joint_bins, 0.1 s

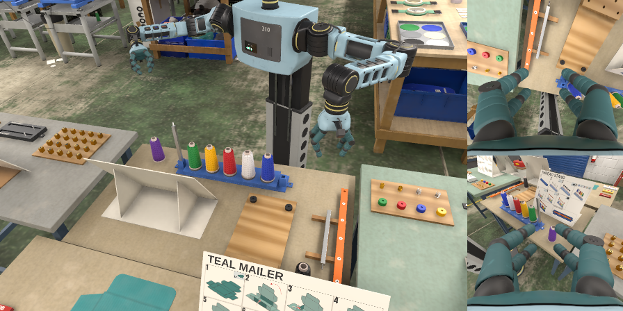R joints -40 62 50 83 134 -92 3, 363 -474 344, 43 81 -40, 88 -47 1, 28, tips 18 -22 131, 19 22 131, -19 22 131, -19 -22 131. L joints 79 90 -70 102 -88 99 -39, 398 476 353, 0 0 -100, 62 -78 0, 48, tips 19 32 131, 19 -32 131, -19 -32 131, -19 32 131. Torso joints 832. Base. Camera 1116 792 968, -55 -54 -64, -66 75 -7

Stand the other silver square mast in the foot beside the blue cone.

128 128 128 128 128 128 128 63 128 128 128 128 128 128 128 128 128 128 128 128 128 128 128 128 128 128 128 110 128 128 128 128 128 128 128 128 128 128 128 128 128 128 141 122
